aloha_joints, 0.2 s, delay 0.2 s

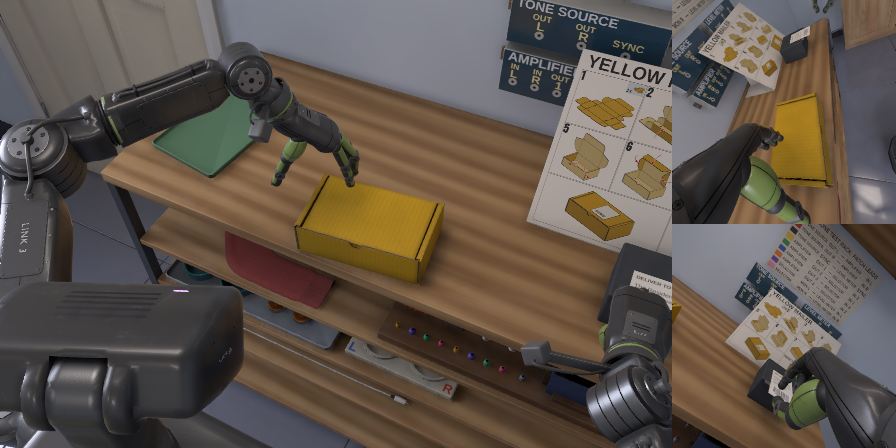R joints 87 86 -83 127 42 -47 59, 497 -332 919, 46 3 -89, 89 3 46, 2, tips 16 33 122, 17 59 123, 6 43 73, -10 40 64, -21 40 58. L joints 106 39 -98 77 114 -67 -19, 556 157 921, -11 8 -99, -55 82 13, 96, tips 15 13 123, 21 -106 124, 4 -106 125, -13 -107 122, -28 -104 102. Torso joints 269. Base. Camera -76 -270 1704, 55 34 -76, 47 -88 -6
[1.858, 0.676, -1.714, 1.352, 1.982, -1.177, -0.327, 1.00, 0.015, 0.013, 0.123, 0.021, -0.106, 0.124, 0.004, -0.106, 0.125, -0.013, -0.107, 0.122, -0.028, -0.104, 0.102, 1.517, 1.502, -1.448, 2.223, 0.734, -0.823, 1.034, 0.03, 0.016, 0.033, 0.122, 0.017, 0.059, 0.123, 0.006, 0.043, 0.073, -0.010, 0.040, 0.064, -0.021, 0.040, 0.058, 0.269, 0.000, 0.000, 0.000]

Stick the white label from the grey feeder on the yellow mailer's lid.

[1.853, 0.690, -1.714, 1.320, 1.993, -1.190, -0.367, 1.00, 0.015, 0.013, 0.123, 0.021, -0.106, 0.125, 0.004, -0.106, 0.125, -0.013, -0.107, 0.122, -0.028, -0.104, 0.102, 1.494, 1.614, -1.466, 2.109, 0.764, -0.609, 0.917, 0.18, 0.015, 0.024, 0.124, 0.015, 0.069, 0.125, 0.006, 0.043, 0.074, -0.010, 0.040, 0.066, -0.021, 0.039, 0.059, 0.269, 0.000, 0.000, 0.000]
